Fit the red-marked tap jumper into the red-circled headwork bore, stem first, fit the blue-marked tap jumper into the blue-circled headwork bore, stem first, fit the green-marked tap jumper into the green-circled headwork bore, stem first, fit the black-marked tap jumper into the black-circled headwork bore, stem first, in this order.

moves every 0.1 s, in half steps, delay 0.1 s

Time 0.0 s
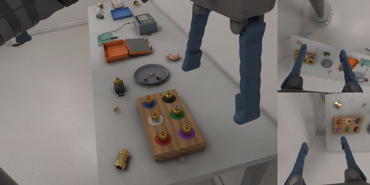C539 R519556312500600500469500595124e457517362 L416547384500600500469500595124e363487449

hold
Re505512498
Re511532496
Re517546492
Re518550488
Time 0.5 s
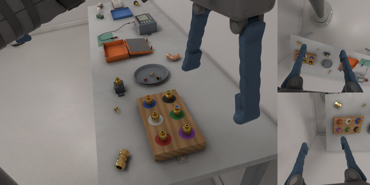C539 R519556312500600500469500595124e458518362 L416547384500600500469500595124e363487449

Re516546488
R506508505497500497460
R518520514491498490460
R529536528487496481460e482590512
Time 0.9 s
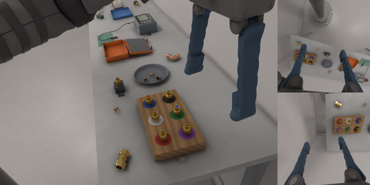C539 R520556313501600499469501595095e461527360 L416547384500600500469500595124e363487449

R537550545483494470460e465620515
R536562558481492463460e447642516
R530568570484492458478e436668502
R518570582487494455500
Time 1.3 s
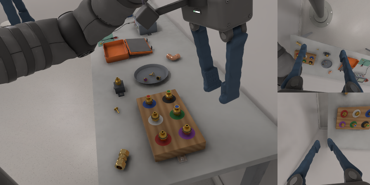C539 R526565321519598489467517593027e456546362 L416547384500600500469500595124e363487449

R507572593492494455500
R493570600496494455500
R481570606502492457500e443680382
R467568608506490461500e460656359
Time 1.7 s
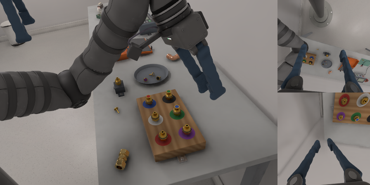C539 R526577336545588484471531591027e443578355 L416547384500600500469500595124e363487449

R458566608510490467500e478624348
R450562607512488473500e490592355
R445560604514486478500e494564377
R439558602516484483500e489546407
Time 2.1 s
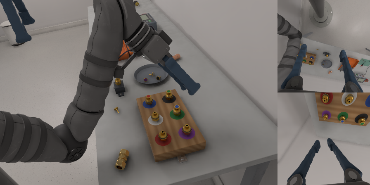C539 R519588355563577491473533590027e438602331 L416547384500600500469500595124e363487449

R435554600519482491500e477534439
R431550596521478498500e469526466
R429546591520474509500e466520487
R432540579516470518500e474512499
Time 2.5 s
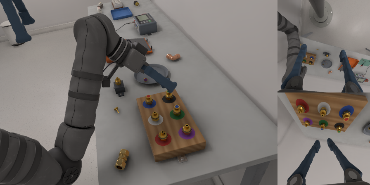C539 R507598372567574506464525590027e434609319 L416547384500600500469500595124e363487449

R441532563512468527500e490502507
R454526545507468534500e514492508
R465518528502470536500e539482500
R473514516497472536500e564474489
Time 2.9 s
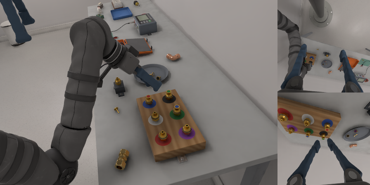C539 R497604383552583522445513583027e432610319 L416547384500600500469500595124e363487449

R481510509493472536500e598460463
R486508502492476533500e611450447
R493504497491480529500e606446444
R494502495495486522500e573458458
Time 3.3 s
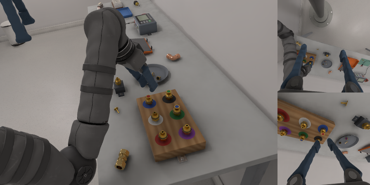C539 R493605385531592524431504573027e446604315 L416547384500600500469500595124e363487449

hold
hold
R501500498
hold
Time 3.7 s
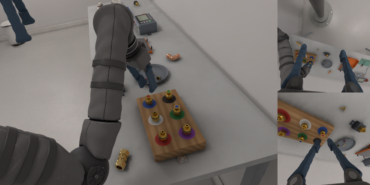C539 R492606384523594524428500569027e455599310 L416547384500600500469500595124e363487449

hold
R502526501
R504548502
R502558501
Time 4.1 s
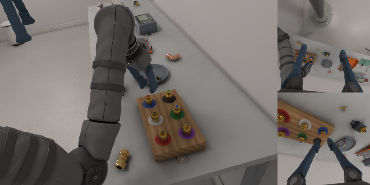C539 R493608384522594524428500569027e454599310 L416547384500600500469500595124e363487449

R502544501
R500528500
R500516500
hold
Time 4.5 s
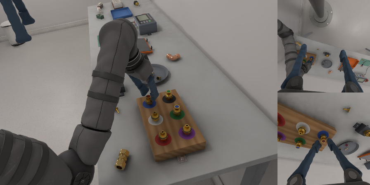C539 R493615384522595524428499569027e444605313 L416547384500600500469500595124e363487449

R500502500
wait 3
R499498502
hold
hold
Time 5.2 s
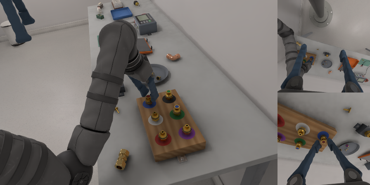C539 R493616384523594524428500569027e443606313 L416547384500600500469500595124e363487449

hold
R500500500500500500473
hold
hold
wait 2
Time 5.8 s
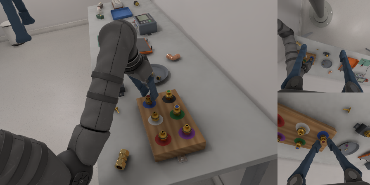C539 R493615384523594524428500569017e443606313 L416547384500600500469500595124e363487449

hold
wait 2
R500490500
R500480500
R500468500
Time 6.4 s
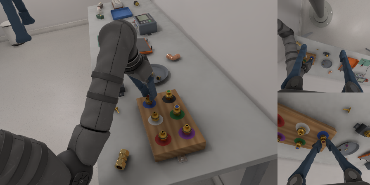C539 R493615384523594524428500569015e444606313 L416547384500600500469500595124e363487449

R500462500
R500462500e552468482
R500464496e553466475
R504470476e551470459
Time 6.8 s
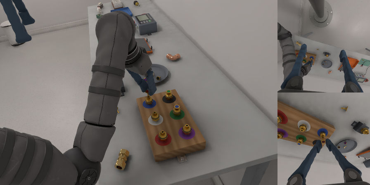C539 R493609384523594524428500569015e450602312 L416547384500600500469500595124e363487449

R509474451
R515480423
R519488403
R520496391
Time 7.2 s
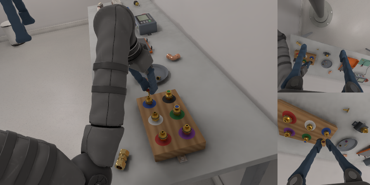C539 R494604378523594524428500569015e458598303 L416547384500600500469500595124e363487449

R522502387
R521508389497500501500e490502406
R521514395
R518520412
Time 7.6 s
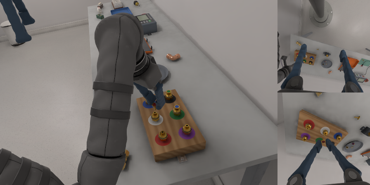C539 R498604359523594525428499569015e457599287 L416547384500600500469500595124e363487449

R512526433
R506526461
R504520482
R502512495
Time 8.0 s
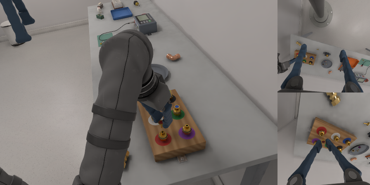C539 R500608346522594524428499569015e451602278 L416547384500600500469500595124e363487449

R500506500
hold
hold
hold
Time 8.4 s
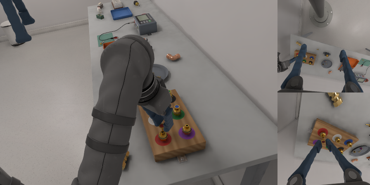C539 R500610345522595523428500569015e450603278 L416547384500600500469500595124e363487449

hold
R500502500
R500504500
R500506500
R500508500
R500510500
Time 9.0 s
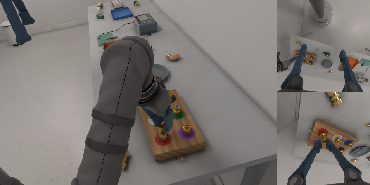C539 R500610345522595523428500569015e449603278 L416547384500600500469500595124e363487449

R500510500
R500512500
R500512500
R500514500
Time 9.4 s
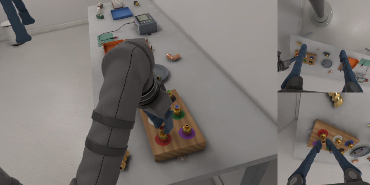C539 R500612345522595523428500569015e448605279 L416547384500600500469500595124e363487449

R500514500
R500514500
R500514500
hold
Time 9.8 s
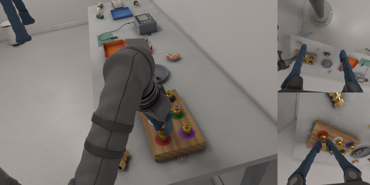C539 R500615345522595523428500569015e445606280 L416547384500600500469500595124e363487449

hold
hold
hold
R500500500500500500512
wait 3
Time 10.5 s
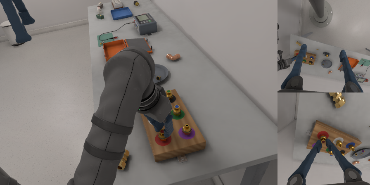C539 R501615345522595523428500569015e444607281 L416547384500600500469500595124e363487449

hold
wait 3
R500494500
R500486500
R500474500
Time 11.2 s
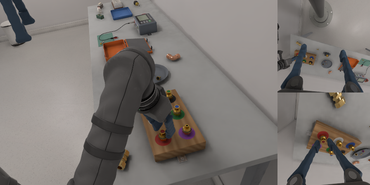C539 R500615345522595523428500569027e444607281 L416547384500600500469500595124e363487449

R501468503
R512472518
R522484538498500504500e543474526
R537496560496500505500e545474551
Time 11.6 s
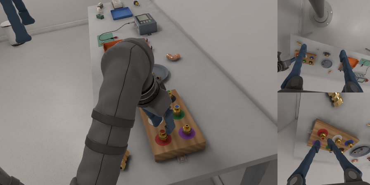C539 R501611346523595523428500569027e449604280 L416547384500600500469500595124e363487449

R546500573496500505500e545474571
R547504580496500505500
R546506580496500505500
R541508569
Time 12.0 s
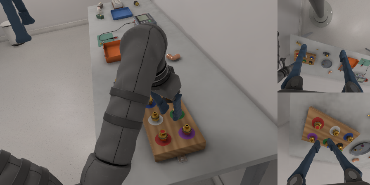C539 R508610357520596521428500569027e457599290 L416547384500600500469500595124e363487449

R533510554497500501500
R520518533
R509526515
R503524503
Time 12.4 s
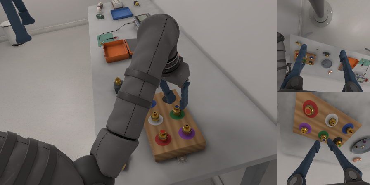C539 R514612368517597518428500569027e459597303 L416547384500600500469500595124e363487449

R499518502
hold
R500504500
hold
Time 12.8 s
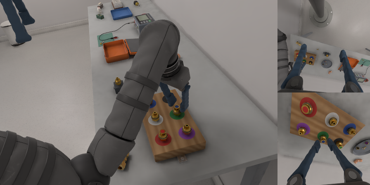C539 R514615368518597519428500569027e456599305 L416547384500600500469500595124e363487449

hold
R500500500500500500473
hold
hold
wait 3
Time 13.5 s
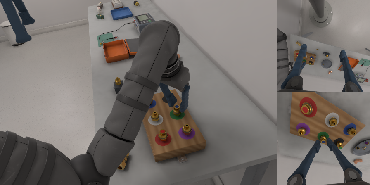C539 R514616368518597519428500569016e456599305 L416547384500600500469500595124e363487449

hold
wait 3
R500490500
R500480500e518486488
R500466500
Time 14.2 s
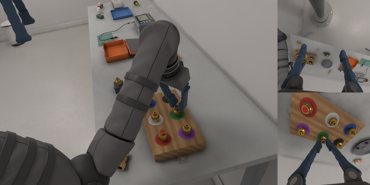C539 R514615368518597519428500569015e456599305 L416547384500600500469500595124e363487449

R500462500
R500462500
R497466503
R484476512
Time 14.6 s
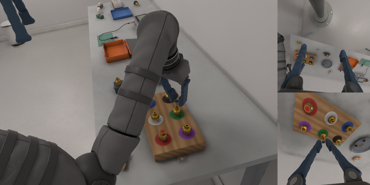C539 R514609368518597518428500569015e461595302 L416547384500600500469500595124e363487449

R464484528
R444492543
R430498554
R424504558
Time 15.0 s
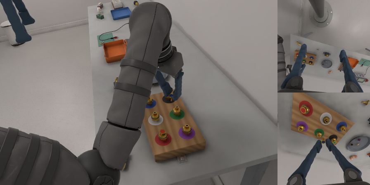C539 R509606372518597519428500569015e462593303 L416547384500600500469500595124e363487449

R426508557e489506526
R437512548e486508522
R451516537
R470516524
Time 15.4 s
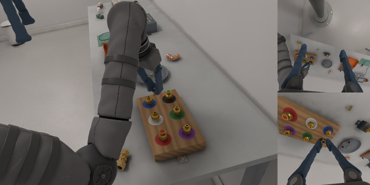C539 R496607381519597518428501569015e460595307 L416547384500600500469500595124e363487449

R486516511
R497510503
hold
hold
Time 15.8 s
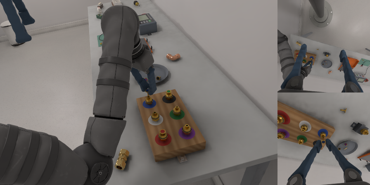C539 R492610384518597519428500569015e457597309 L416547384500600500469500595124e363487449

hold
R500502500
R503504499
R503506499
R500508500
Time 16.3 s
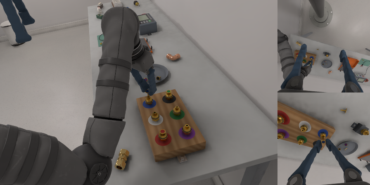C539 R493610384518597519428500569015e457597310 L416547384500600500469500595124e363487449

R500508500
R500510500
R500510500
R500514500
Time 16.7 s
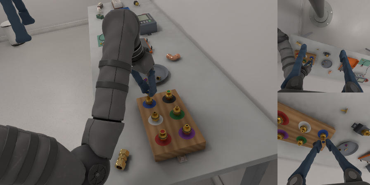C539 R493612384518597519428500569015e456598310 L416547384500600500469500595124e363487449

R500514500
R500516500
R500514500
R500514500
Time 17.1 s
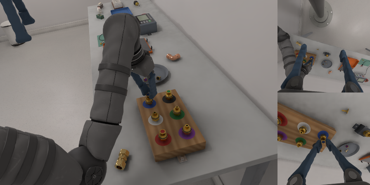C539 R493614384518597519428500569015e453600310 L416547384500600500469500595124e363487449

R500512500
hold
hold
hold
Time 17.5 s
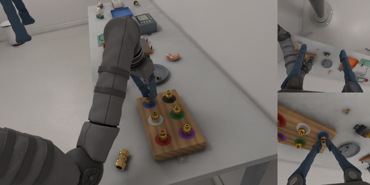C539 R493616384518597519428500569015e451601311 L416547384500600500469500595124e363487449

R500502500500500500512
hold
hold
hold
hold
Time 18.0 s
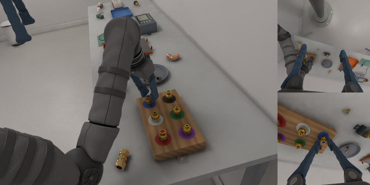C539 R493616384518597519428500569027e451601311 L416547384500600500469500595124e363487449

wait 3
R500492500
R500484500
R500474500
R504468500
R521468503
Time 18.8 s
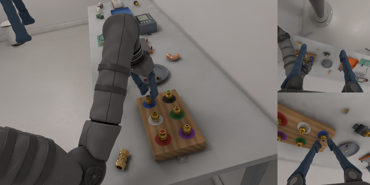C539 R493613384518597519428500569027e453600311 L416547384500600500469500595124e363487449

R542472508
R567486512e520476529
R580496516
R577512515
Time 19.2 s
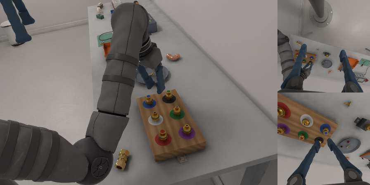C539 R500609386518597518428500569027e458596313 L416547384500600500469500595124e363487449

R559522511
R534530507
R516532503
R504528500
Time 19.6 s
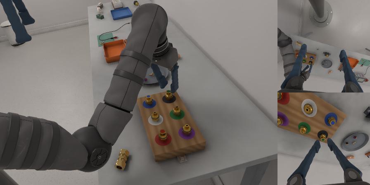C539 R510612388517597519428499569027e456594319 L416547384500600500469500595124e363487449

R500518500
hold
hold
hold
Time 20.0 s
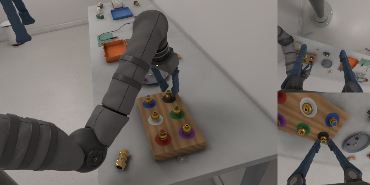C539 R510615388518597519428500569027e453596321 L416547384500600500469500595124e363487449

R500502500500500500473
hold
hold
hold
hold
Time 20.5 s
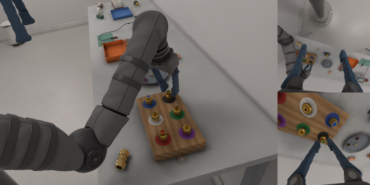C539 R510616388518597519428500569022e453597321 L416547384500600500469500595124e363487449

hold
hold
hold
R500490500
R500478500
